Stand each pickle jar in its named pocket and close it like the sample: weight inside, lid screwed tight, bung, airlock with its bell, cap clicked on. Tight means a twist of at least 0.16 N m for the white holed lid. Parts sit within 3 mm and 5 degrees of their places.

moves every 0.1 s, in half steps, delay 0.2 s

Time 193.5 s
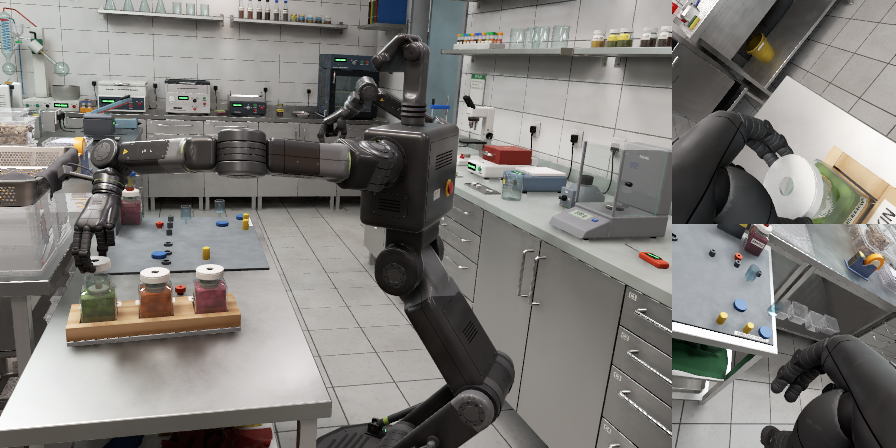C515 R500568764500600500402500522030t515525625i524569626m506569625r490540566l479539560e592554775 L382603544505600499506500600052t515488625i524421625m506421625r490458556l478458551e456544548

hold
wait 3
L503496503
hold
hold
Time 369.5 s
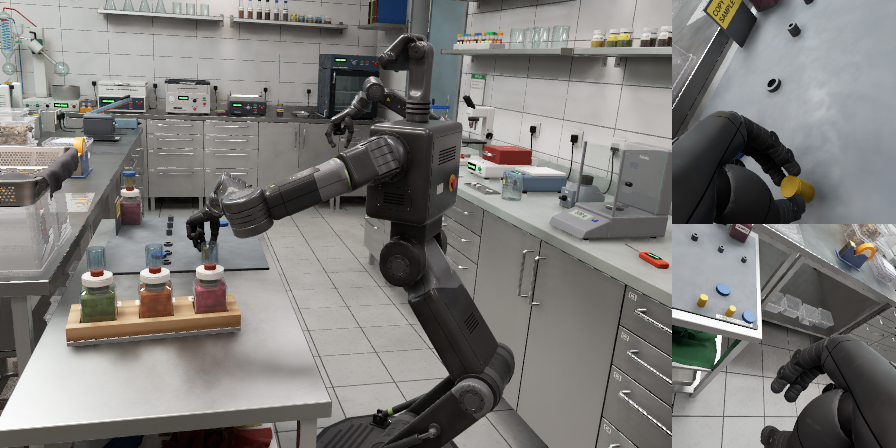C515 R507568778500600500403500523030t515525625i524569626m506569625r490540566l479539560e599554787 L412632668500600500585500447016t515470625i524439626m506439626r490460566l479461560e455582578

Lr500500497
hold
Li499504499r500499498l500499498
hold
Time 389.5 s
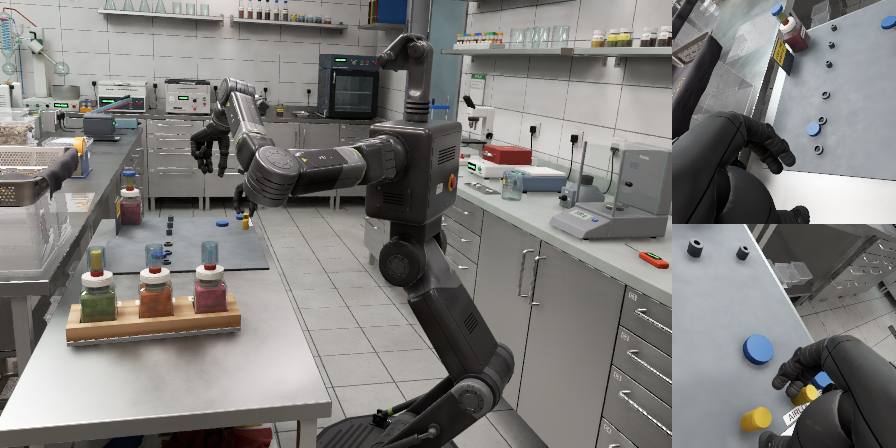C515 R428627750500600500426500567039t515520625i524573626m506574625r490540566l479539560e522579762 L426568629499600500575501434037t515479625i524427625m507427625r490460566l479461559e472555548

R502518501
hold
R502498499500500500500
hold
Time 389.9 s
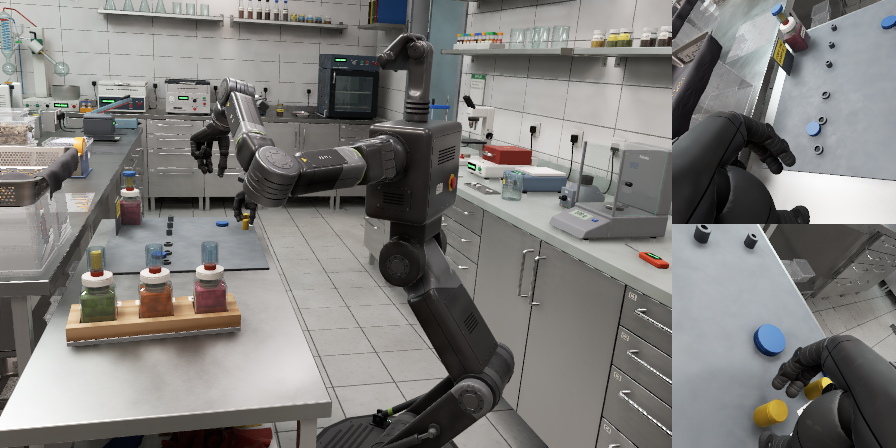C515 R429633750500600500426500567039t515520625i524573626m506574625r490540566l479539560e522582761 L426568629499600500575501434037t515479625i524427625m507427625r490460566l479461559e472555548

hold
hold
hold
hold
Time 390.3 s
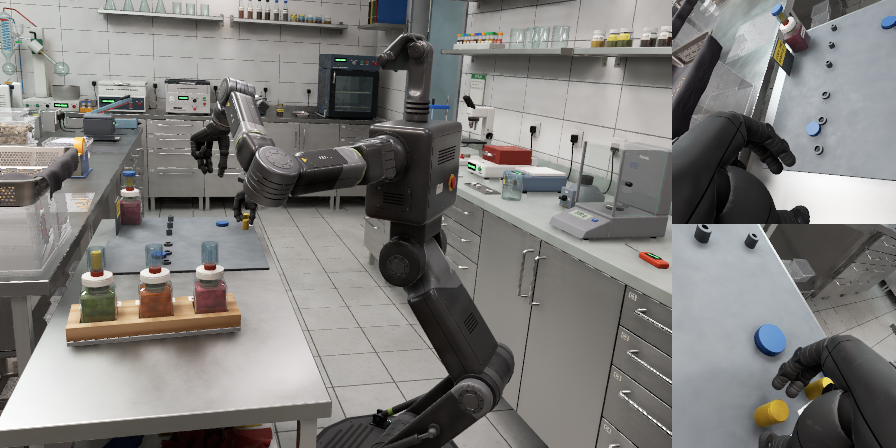C515 R429633750500600500426500567039t515520625i524573626m506574625r490540566l479539560e522582761 L426568629499600500575501434037t515479625i524427625m507427625r490460566l479461559e472555548

hold
hold
Rt500502500i500498500m500499500
Rt500507500i500494500m500495500
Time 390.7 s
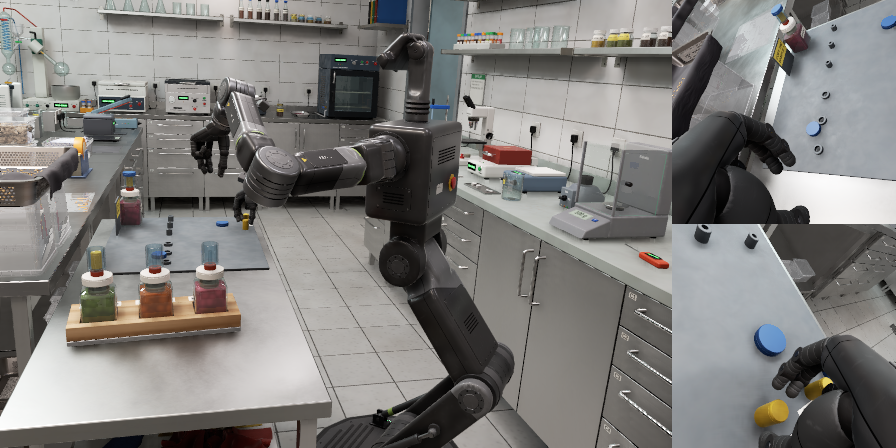C515 R429633750500600500426500567039t515520625i524573626m506574625r490540566l479539560e522582761 L426568629499600500575501434037t515479625i524427625m507427625r490460566l479461559e472555548

Ri500494500
Rt500505500i500494500m500495500
Rt500505500i500494500m500495500
Rt500505500i500494500m500495500
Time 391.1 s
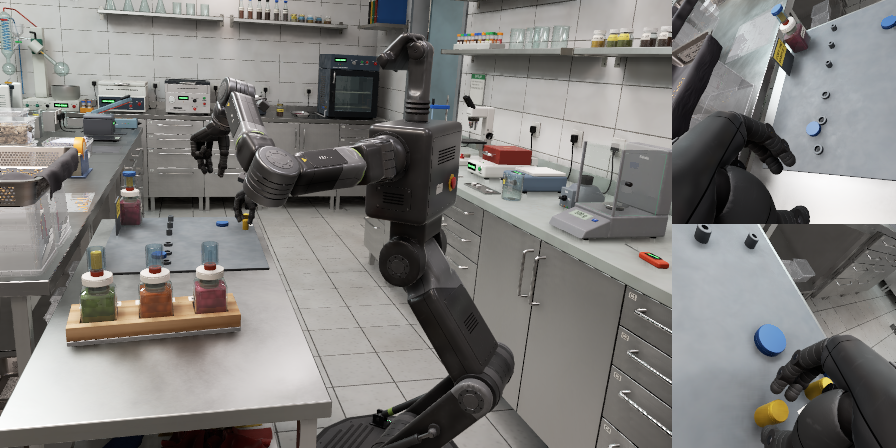C515 R429633750500600500426500567028t515526625i524568626m506570625r490540566l479539560e522582761 L426568629499600500575501434037t515479625i524427625m507427625r490460566l479461559e472555548

Rt500505500i500493500m500495500
Rt500505500i500493500m500495500
Rt500500499i500498500m500495500
Ri499499499m500495500
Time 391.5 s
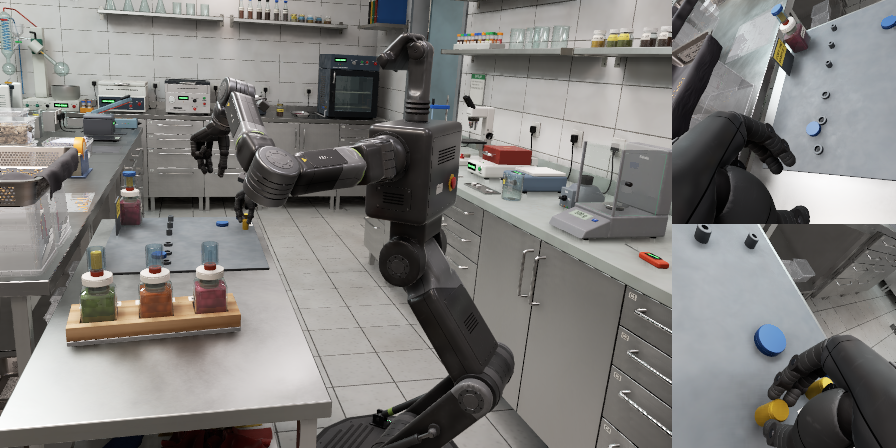C515 R429633750500600500426500567016t515531625i524561626m506564625r490540566l479539560e522582761 L426568629499600500575501434037t515479625i524427625m507427625r490460566l479461559e472555548

Rt501506498i499495498m500499499r500500499l500500499
Rt501508499r500500498l500500498
Rr500500497l501500497
Rm500499499r500500497
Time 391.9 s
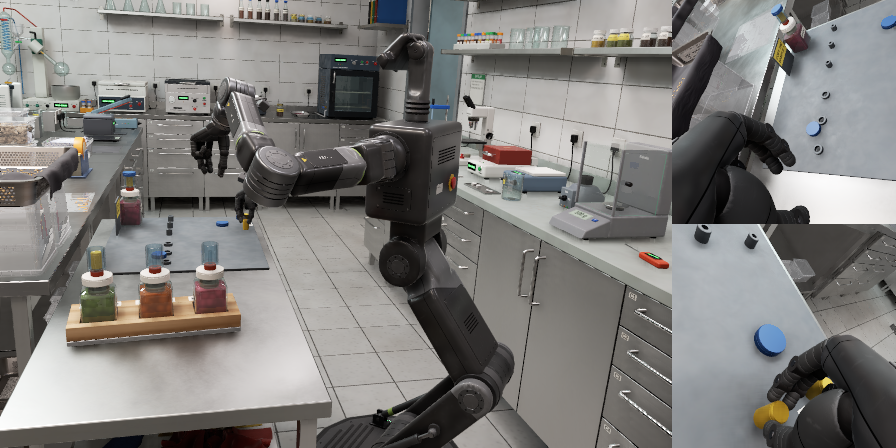C515 R429633750500600500426500567015t515530624i524559626m506561626r490540565l479539559e522582761 L426568629499600500575501434037t515479625i524427625m507427625r490460566l479461559e472555548

Ri499496499m500498499l500501498
Rr500501498
hold
hold
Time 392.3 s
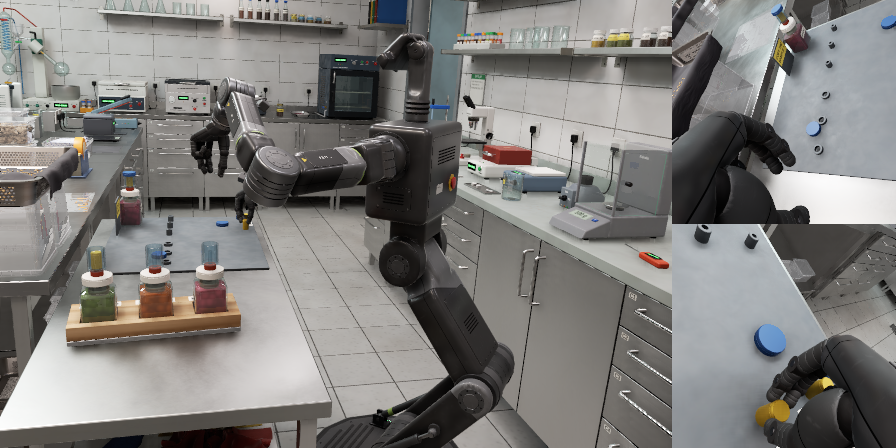C515 R429633750500600500426500567014t515531625i525559626m506562625r490540562l479540556e522582761 L426568629499600500575501434037t515479625i524427625m507427625r490460566l479461559e472555548

hold
hold
hold
R502494501
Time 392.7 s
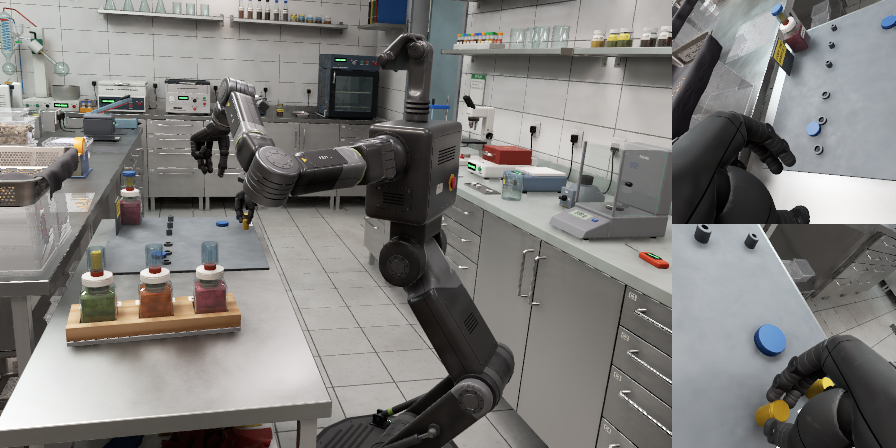C515 R429633750500600500426500567014t515531625i525559626m506562625r490541561l478540556e522582761 L426568629499600500575501434037t515479625i524427625m507427625r490460566l479461559e472555548

R502490501
R502484501
R502478501
R502470501
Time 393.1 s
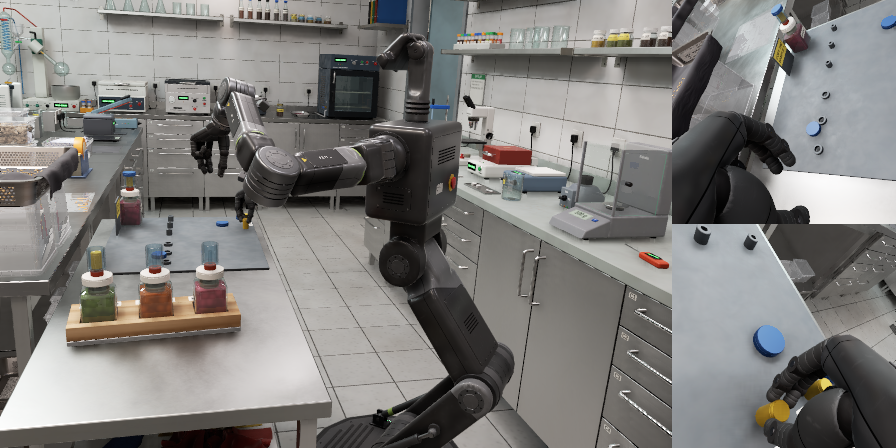C515 R429632750500600500426500567014t515531625i525559626m506562625r490541561l478540556e522581761 L426568629499600500575501434037t515479625i524427625m507427625r490460566l479461559e472555548

R502464501
R502470501
R502482501
hold
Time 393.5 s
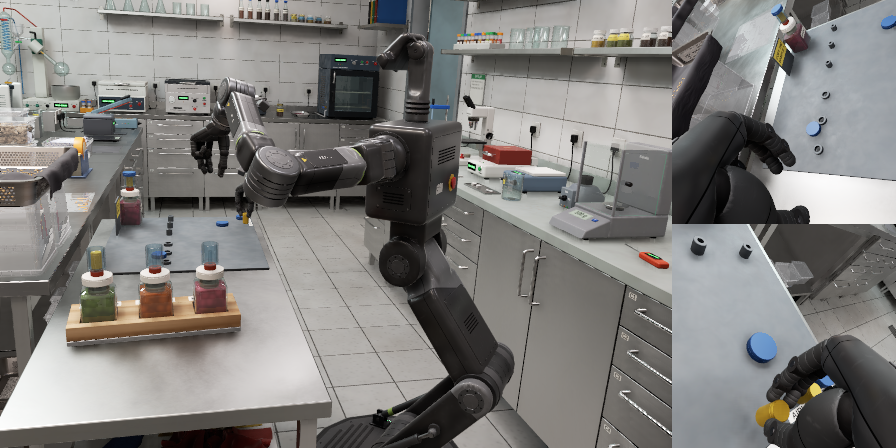C515 R429627750500600500426500567014t515531625i525559626m506562625r490541561l478540556e522579762 L426568629499600500575501434037t515479625i524427625m507427625r490460566l479461559e472555548

hold
hold
hold
hold
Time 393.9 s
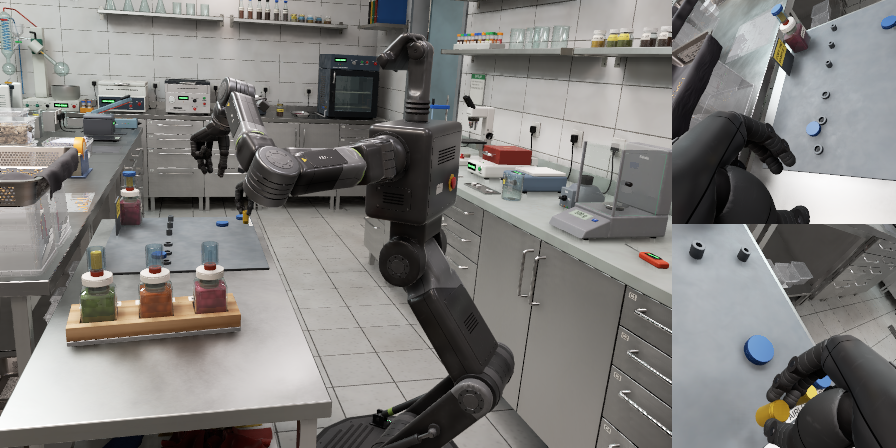C515 R428625750500600500426500567014t515531625i525559626m506562625r490541561l478540556e522578762 L426568629499600500575501434037t515479625i524427625m507427625r490460566l479461559e472555548

hold
hold
hold
hold
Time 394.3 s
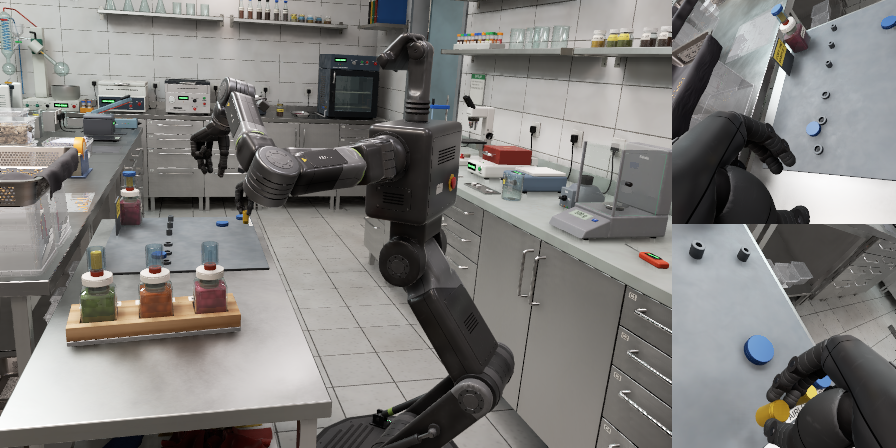C515 R429625750500600500426500567014t515531625i525559626m506562625r490541561l478540556e522578762 L426568629499600500575501434037t515479625i524427625m507427625r490460566l479461559e472555548

hold
hold
hold
hold
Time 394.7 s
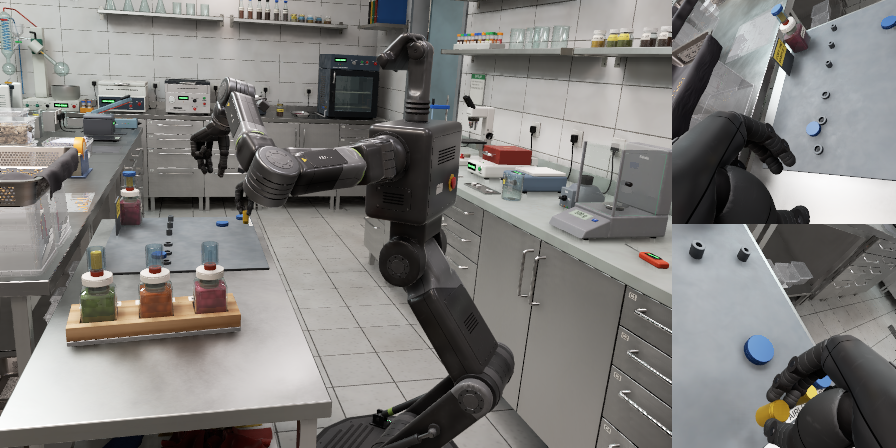C515 R429625750500600500426500567014t515531625i525559626m506562625r490541561l478540556e522578762 L426568629499600500575501434037t515479625i524427625m507427625r490460566l479461559e472555548

hold
hold
hold
hold
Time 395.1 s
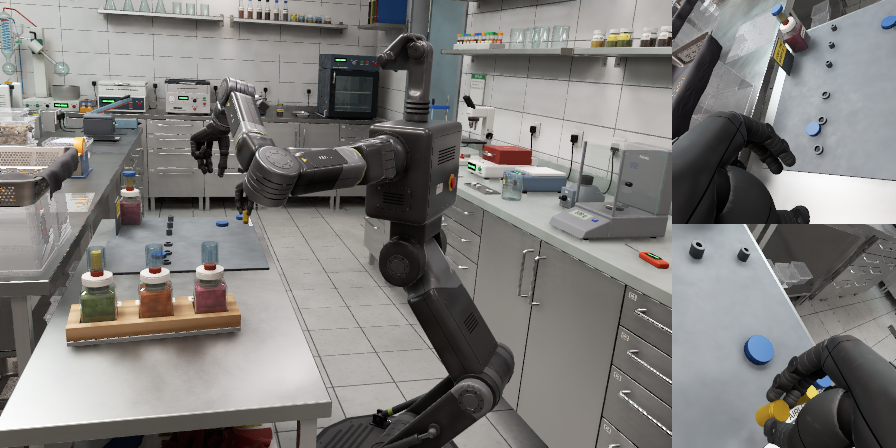C515 R429625750500600500426500567014t515531625i525559626m506562625r490541561l478540556e522578762 L426568629499600500575501434037t515479625i524427625m507427625r490460566l479461559e472555548

R504472499
R505444496e495482504
R505412494e491468505
R506402494499502498500
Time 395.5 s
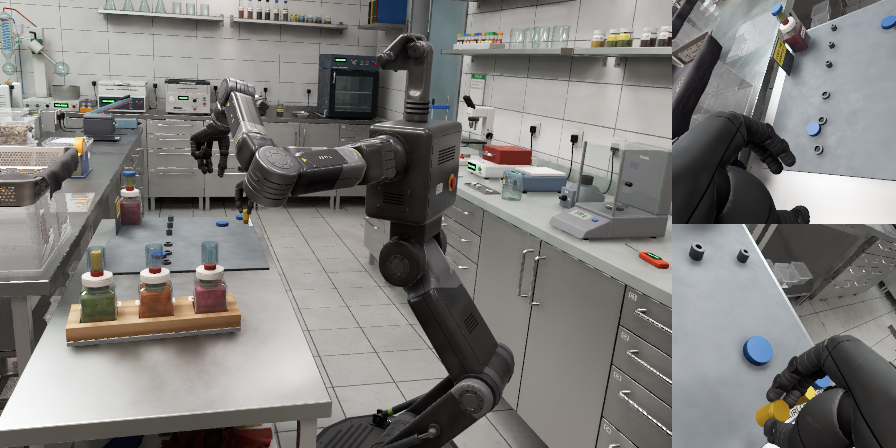C515 R429622750500600500426500567014t515531625i525559626m506562625r490541561l478540556e522578763 L426568629499600500575501434037t515479625i524427625m507427625r490460566l479461559e472555548

R506392494
R506392494
R506392492
R506394492
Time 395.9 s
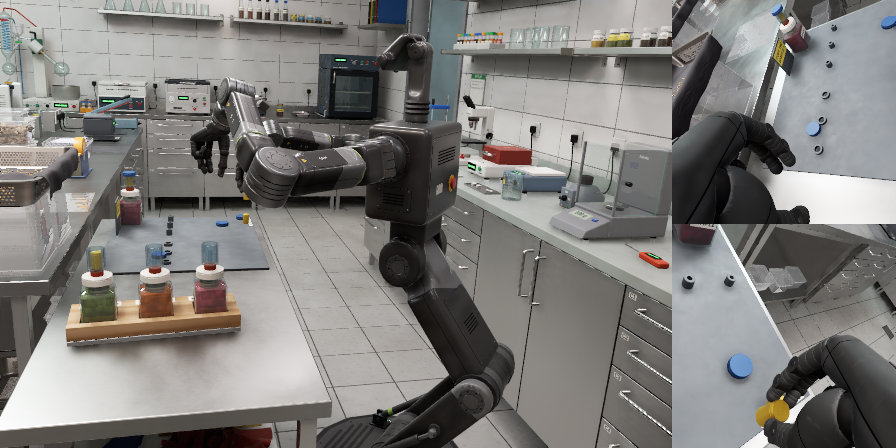C515 R429603748501600500426501568014t515531625i525559626m506562625r490541561l478540556e520570764 L426568629499600500575501434037t515479625i524427625m507427625r490460566l479461559e472555548

R506406494
R505424496e488468489
R506454498e491480492
Re494492495
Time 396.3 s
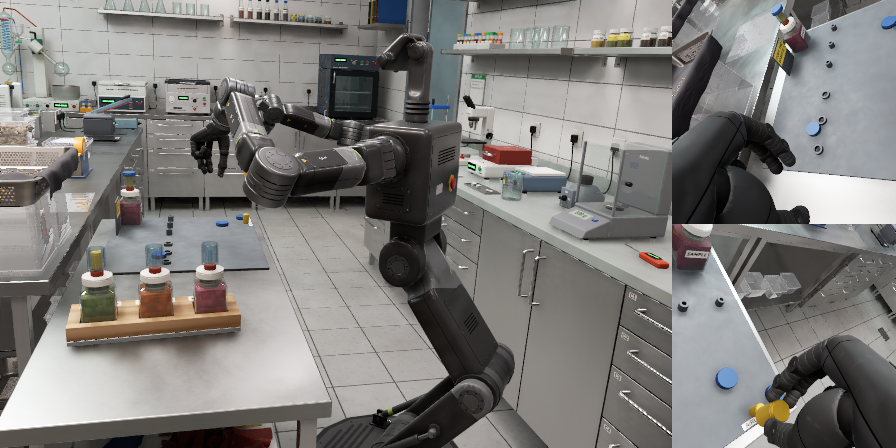C515 R430586747501600500426501568014t515531625i525559626m506562625r490541561l478540556e518559763 L426568629499600500575501434037t515479625i524427625m507427625r490460566l479461559e472555548

R502496501500502500500
R502498501
hold
hold
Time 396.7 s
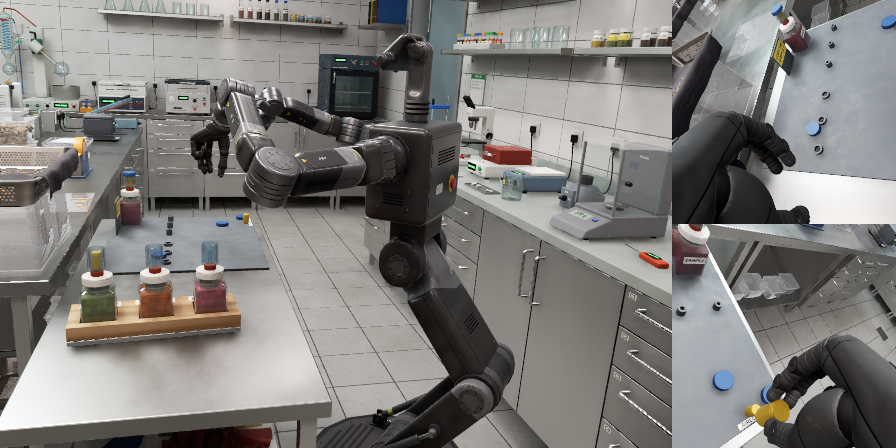C515 R430580746501600500427501568014t515531625i525559626m506562625r490541561l478540556e517557762 L426568629499600500575501434037t515479625i524427625m507427625r490460566l479461559e471555548

hold
hold
B498504505
B493511514
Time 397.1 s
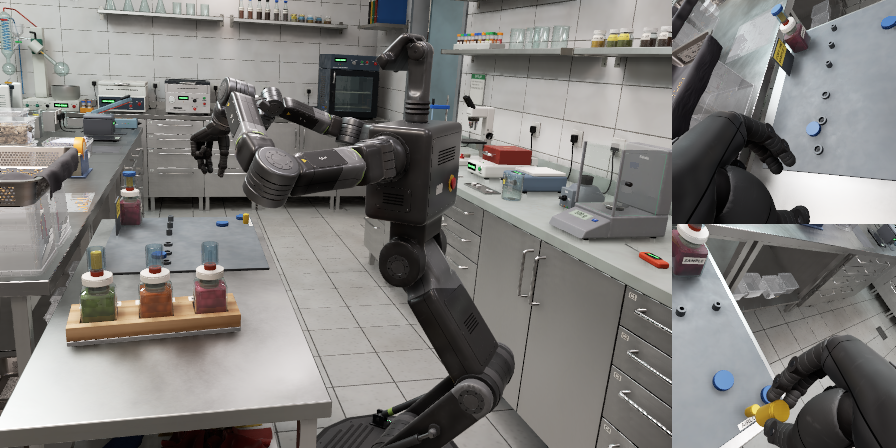C515 R430580746501600500427501568014t515531625i525559626m506562625r490541561l478540556e517556762 L426568629499600500575501434037t515479625i524427625m507427625r490460566l479461559e472555548

B488520526
B483528537
B478536546
B473542554
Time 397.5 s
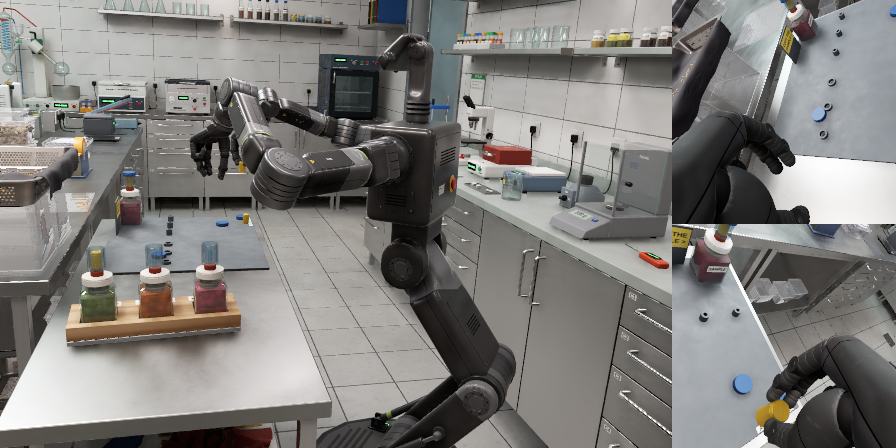C515 R426581734501600499423501564014t515531625i525559626m506562625r490541561l478540556e513556755 L428568616499600499578500438037t515479625i524427625m507427625r490460566l479461559e477555539

B470547561
L504498499500502500500 B467551567
L503496503 B464554573
B463555574
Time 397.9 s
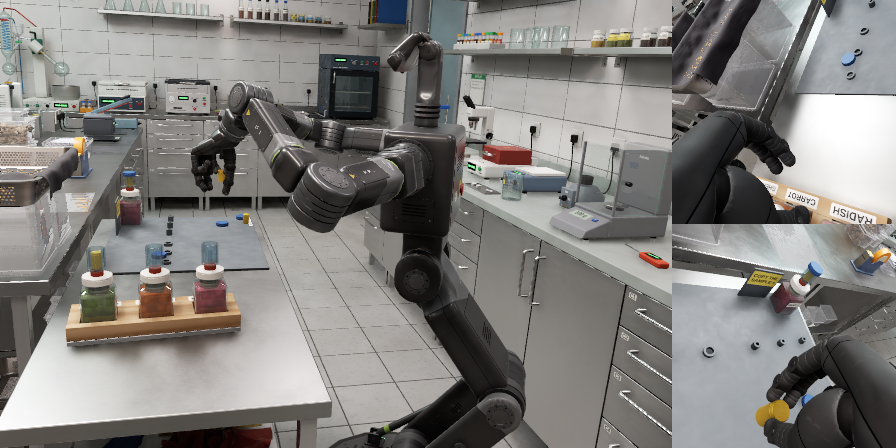C515 R417580688501600500414501550014t515531625i525559626m506562625r490541561l478540556e500556727 L439568572499600500588501452037t515479625i524427625m507427625r490460566l479461559e498555508

B463555574
B464555573
B466552569
B468550565
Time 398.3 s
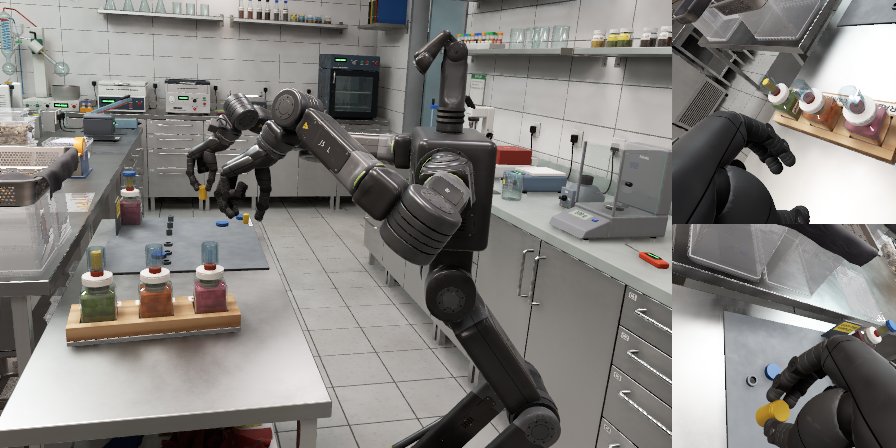C515 R418580628501600500405501530014t515531625i525559626m506562625r490541561l478540556e490556685 L465568520500600500596500472037t515479625i524427625m507427625r490460566l479461559e536555471

B471545560
B475539552
B480532542
B485525531
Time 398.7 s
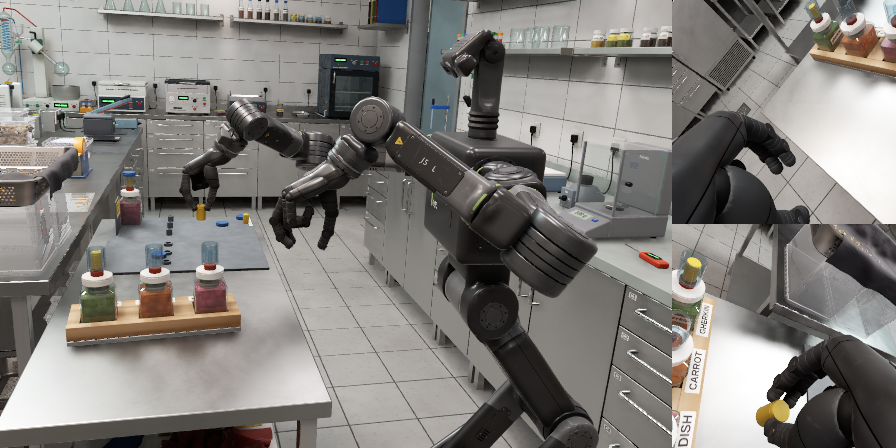C515 R429580579501600500401501512014t515531625i525559626m506562625r490541561l478540556e489557647 L496568481499600500600500490037t515479625i524427625m507427625r490460566l479461559e575555446

B490516520
B496507510
hold
hold
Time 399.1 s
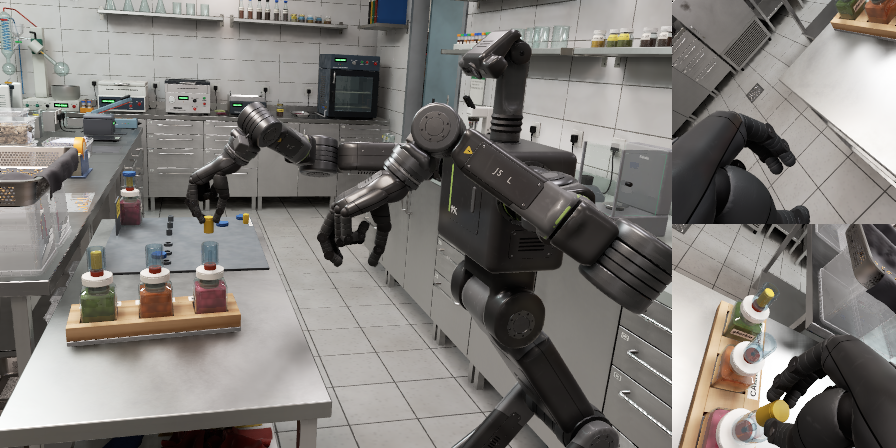C515 R438580557501600501400501503014t515531625i525559626m506562625r490541561l478540556e492557628 L512568466499600500600501499037t515479625i524427625m507427625r490460566l479461559e597555436

hold
hold
hold
hold
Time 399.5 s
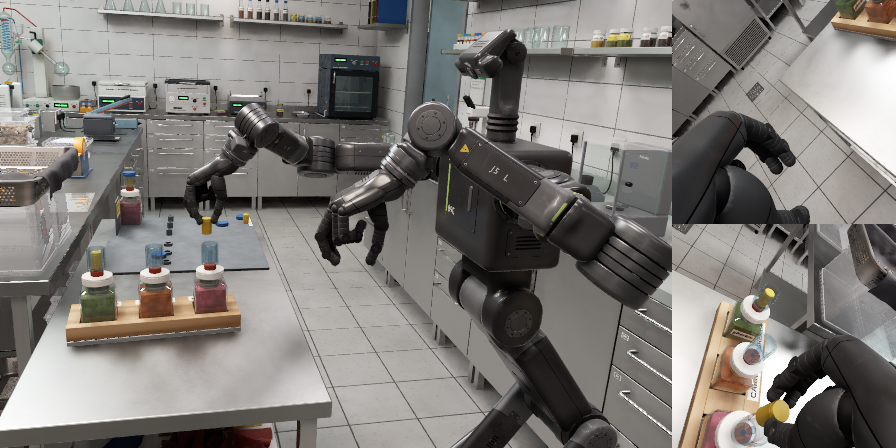C515 R436581558501600500400501503014t515531625i525559626m506562625r490541561l478540556e491557627 L511568467500600499600500499037t515479625i524427625m507427625r490460566l479461559e598555436

hold
hold
hold
hold
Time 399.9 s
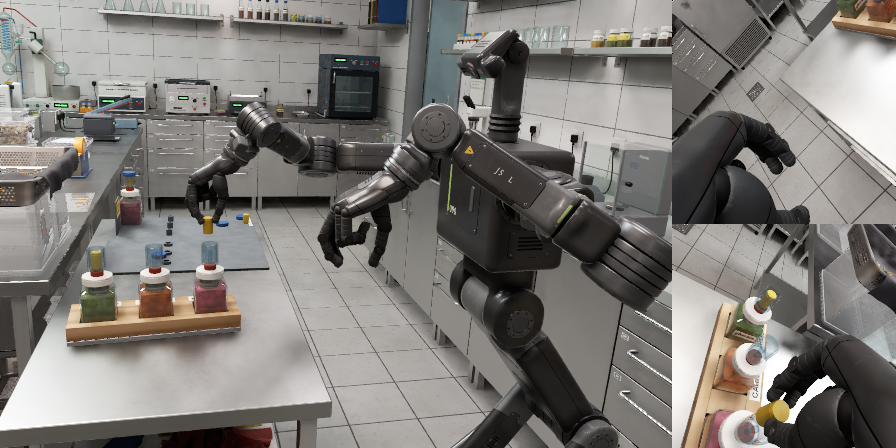C515 R437580557501600500400501503014t515531625i525559626m506562625r490541561l478540556e491556626 L512568466500600500600500499037t515479625i524427625m507427625r490460566l479461559e599555436

hold
hold
hold
hold
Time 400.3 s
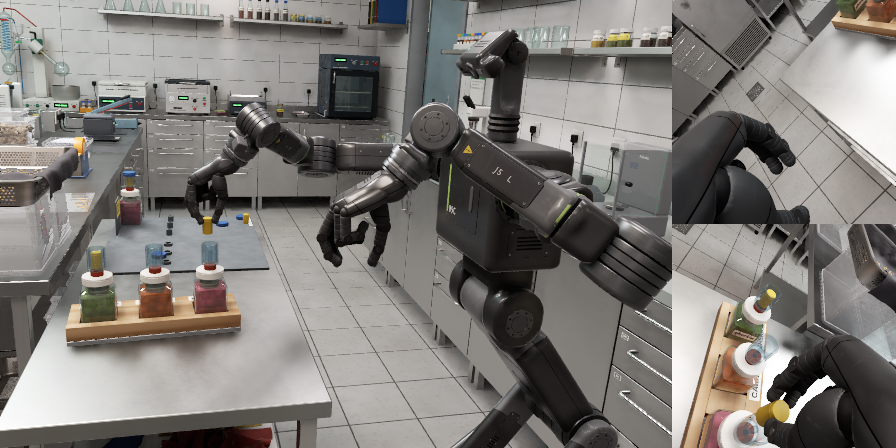C515 R437580557501600500400501503014t515531625i525559626m506562625r490541561l478540556e491556626 L511568466500600500600500499037t515479625i524427625m507427625r490460566l479461559e599555436

hold
hold
hold
hold
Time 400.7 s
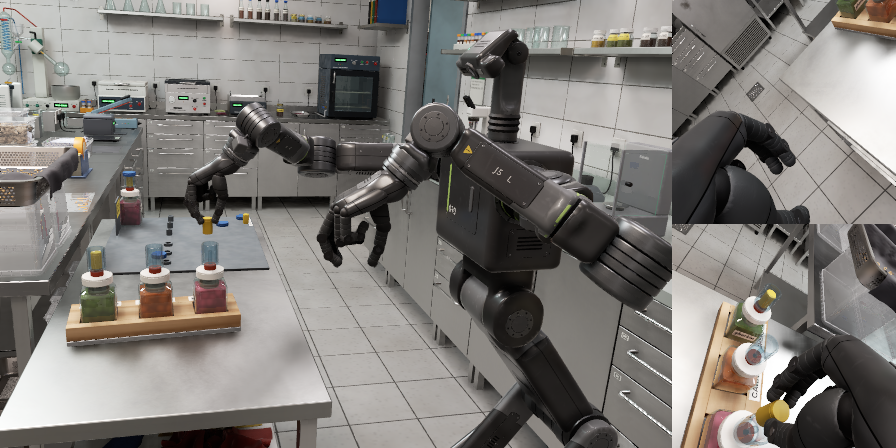C515 R437580557501600500400501503014t515531625i525559626m506562625r490541561l478540556e491556626 L511568466500600500600500499037t515479625i524427625m507427625r490460566l479461559e599555436

hold
hold
R505506515
R506514527
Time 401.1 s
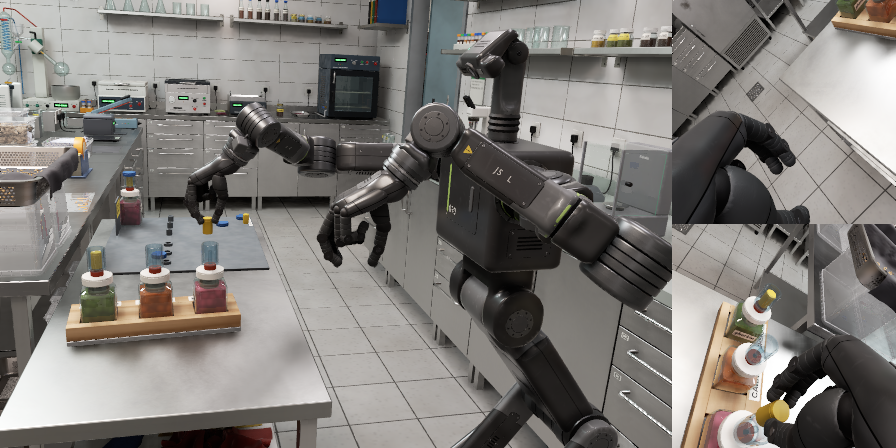C515 R437580557501600500400501503014t515531625i525559626m506562625r490541561l478540556e491556626 L511568466500600500600500499037t515479625i524427625m507427625r490460566l479461559e599555436

R506516525
R504512513
hold
hold
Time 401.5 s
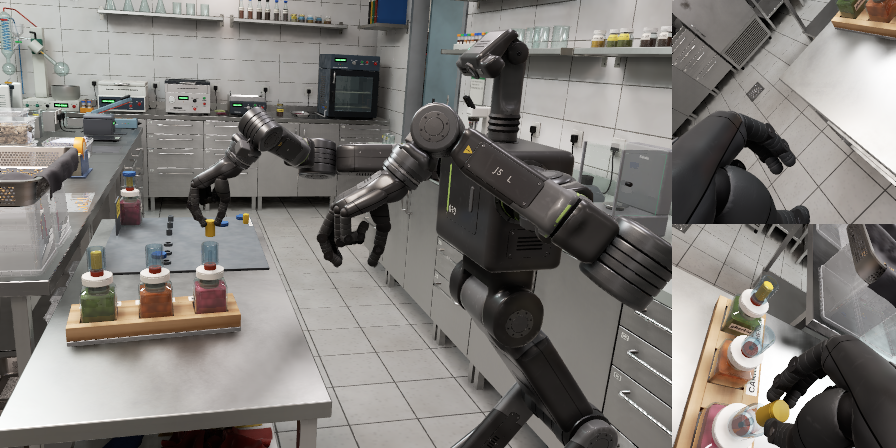C515 R438583561501600500400501503014t515531625i525559626m506562625r490541561l478540556e492558630 L511568466500600500600500499037t515479625i524427625m507427625r490460566l479461559e599555436

hold
hold
hold
hold
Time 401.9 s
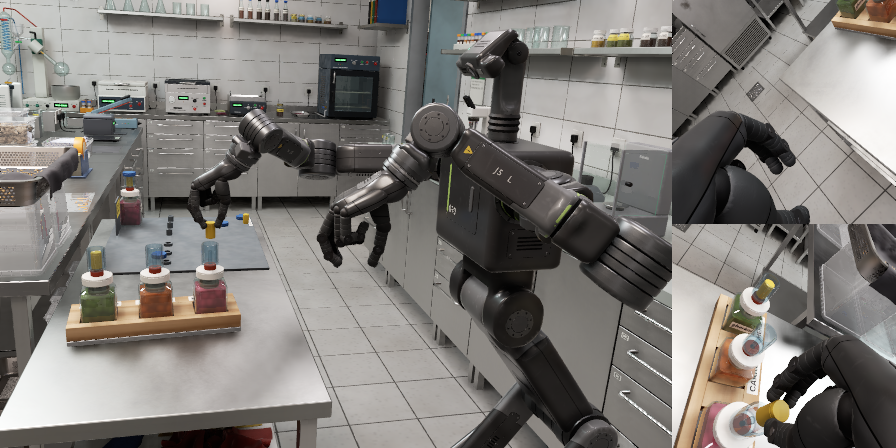C515 R438584561501600500400501503014t515531625i525559626m506562625r490541561l478540556e492559630 L511568466500600500600500499037t515479625i524427625m507427625r490460566l479461559e599555436

hold
hold
hold
hold
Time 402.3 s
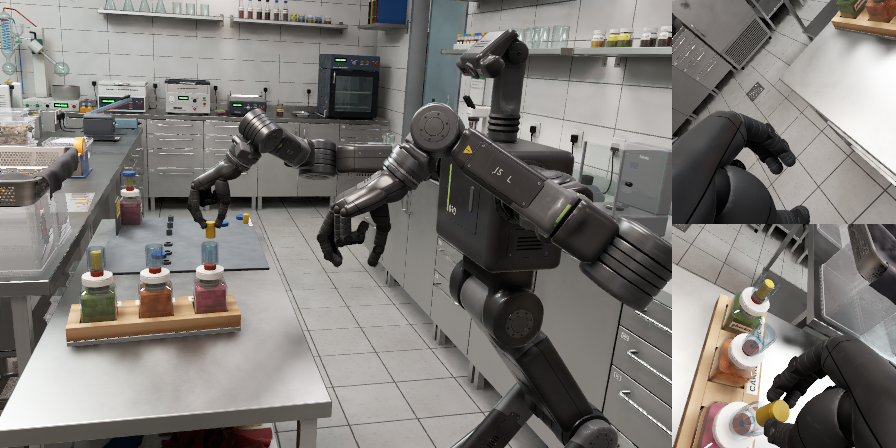C515 R438583561501600500400501503014t515531625i525559626m506562625r490541561l478540556e492559630 L511568466500600500600500499037t515479625i524427625m507427625r490460566l479461559e599555436

hold
hold
hold
hold
